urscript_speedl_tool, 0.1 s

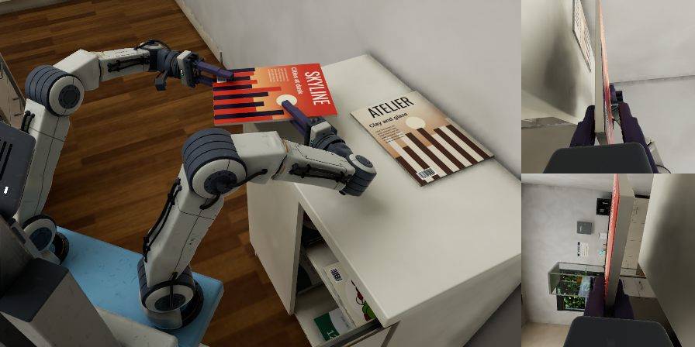R 51 604 761, -50 0 87, 0 100 0, 7. L -87 601 865, 88 0 -48, 0 -100 0, 24. Camera 1540, -1 73 68, 100 2 0

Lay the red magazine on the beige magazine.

speedl(in_tool([0.000, 0.000, 0.000, 0.00, 0.00, 0.00]), a=5) # right
rq_move(255) # right
speedl(in_tool([0.001, -0.007, 0.001, 0.00, 0.00, 0.00]), a=5) # left
rq_move(0) # left
